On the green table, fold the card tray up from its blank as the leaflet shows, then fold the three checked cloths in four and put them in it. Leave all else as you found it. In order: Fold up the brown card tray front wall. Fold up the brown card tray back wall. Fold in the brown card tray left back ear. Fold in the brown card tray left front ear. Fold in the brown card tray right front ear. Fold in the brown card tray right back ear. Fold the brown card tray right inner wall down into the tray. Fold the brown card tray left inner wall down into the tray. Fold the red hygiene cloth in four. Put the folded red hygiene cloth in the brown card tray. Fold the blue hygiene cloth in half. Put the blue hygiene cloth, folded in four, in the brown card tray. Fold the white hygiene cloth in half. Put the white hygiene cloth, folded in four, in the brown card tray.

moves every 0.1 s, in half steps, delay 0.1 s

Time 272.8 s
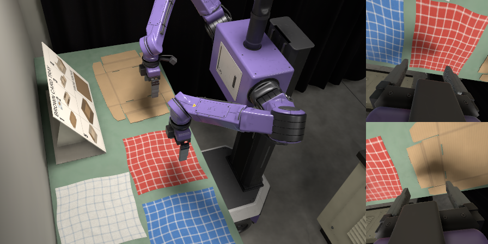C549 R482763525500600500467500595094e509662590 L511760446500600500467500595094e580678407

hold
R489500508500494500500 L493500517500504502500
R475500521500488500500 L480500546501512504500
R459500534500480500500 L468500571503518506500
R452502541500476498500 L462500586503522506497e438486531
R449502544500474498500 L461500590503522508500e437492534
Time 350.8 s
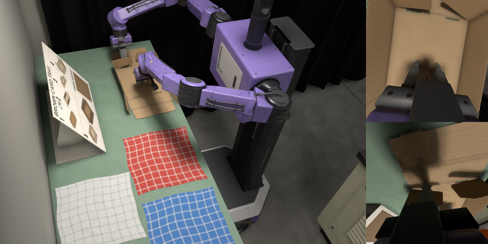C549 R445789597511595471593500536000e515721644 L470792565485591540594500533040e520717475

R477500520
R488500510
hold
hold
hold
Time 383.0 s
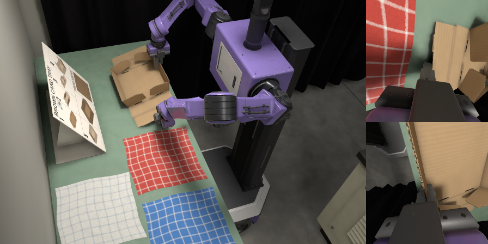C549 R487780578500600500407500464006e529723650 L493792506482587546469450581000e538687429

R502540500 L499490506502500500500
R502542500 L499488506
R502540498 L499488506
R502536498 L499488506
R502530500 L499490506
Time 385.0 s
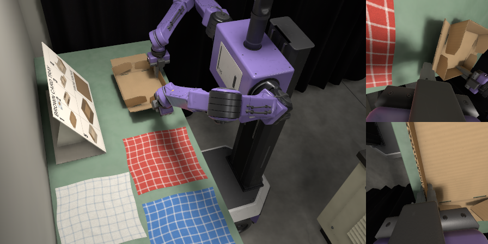C549 R488792578500600500407500464006e528724650 L491779512482586547469450581000e540684430

L491474528e497492515
L491480520e496496511
L496490511e499498504
hold
hold
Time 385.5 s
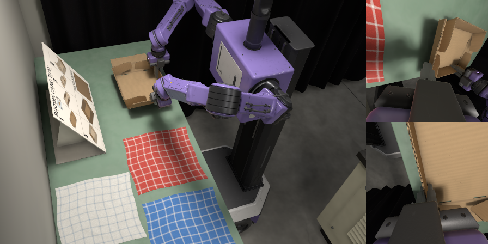C549 R488792578500600500407500464006e528723650 L489774517482586547469450581000e539682432

L496492511494498499500
L490484522489498496500
L486478535483500495500
L483480542481500493500
L482482546478500492500e478492569
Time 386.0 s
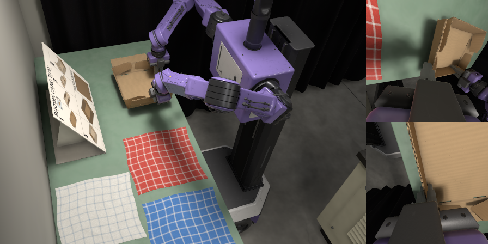C549 R488792578500600500407500464006e528723650 L488772520483589542467455583000e538680437

L482486548478500492500
L482490550480500491500
L482492548480500491500
L482498548478500492500
L481502544479500494500
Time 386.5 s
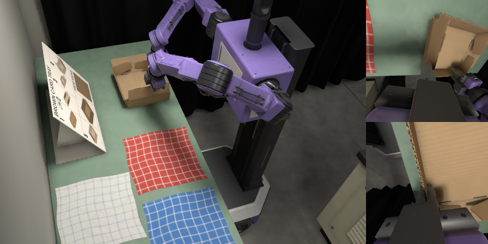C549 R488792578500600500407500464006e528723650 L484769530489596527465471589000e533679453

L485506539479500494500
L488510535479500494500
L489514528481500493500e485530562
L490516524481500493500e485534551
hold
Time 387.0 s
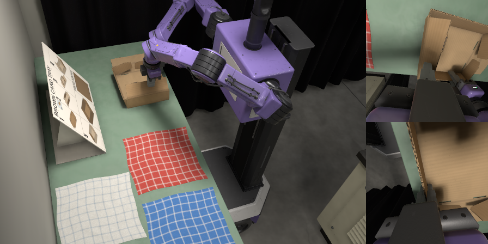C549 R488792578500600500407500464006e528723650 L481770537495599511464488593000e530683470

hold
hold
L498502502500500500500
hold
hold
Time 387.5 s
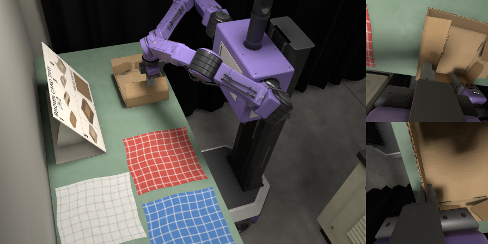C549 R488792578500600500407500464006e528723650 L480771539498600505464495593000e528686474

hold
hold
hold
Le488520480
L500502502e477540463
Le469558453
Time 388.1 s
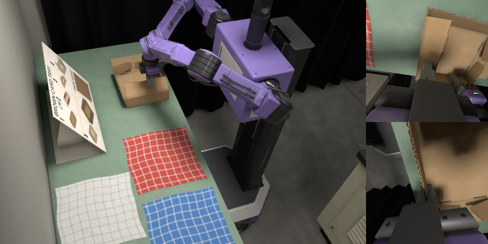C549 R488792578500600500407500464006e528723650 L480771539498600504464495593000e528687474

Le470566455
Le472572458
L500504500500500498514e478572467
L500508498495500497500e484558489
L501512496491500495515e492536501
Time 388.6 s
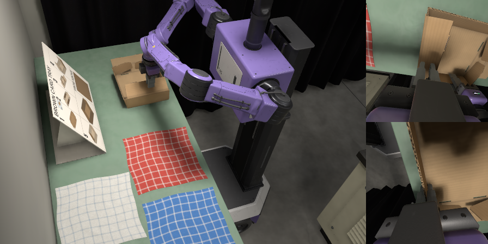C549 R488792578500600500407500464006e528723650 L480772539498600504464496593014e522700466

L501518492e496522501
L502520489496500499513
L504524487
L504524487500500500504
L502524489
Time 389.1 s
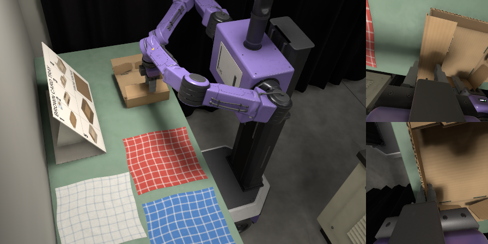C549 R488792578500600500407500464006e528723650 L481775538499600500463499593046e521705465

L503524491
L501526496
L500526498
hold
hold
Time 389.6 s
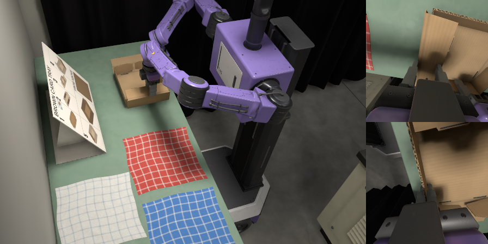C549 R488792578500600500407500464006e528723650 L481779537499600501463499593046e520707464

hold
L500500498500500500503
L499494496500500500512
L501494494
L503496491
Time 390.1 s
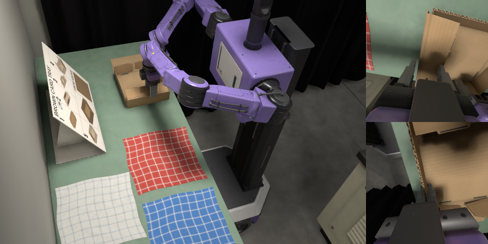C549 R488792578500600500407500464006e528723650 L481779537499600501463499593058e520707465

L501508494e497508496
L500518498500500500495e496516501
L498524502
L495524507498500500493
L495522509
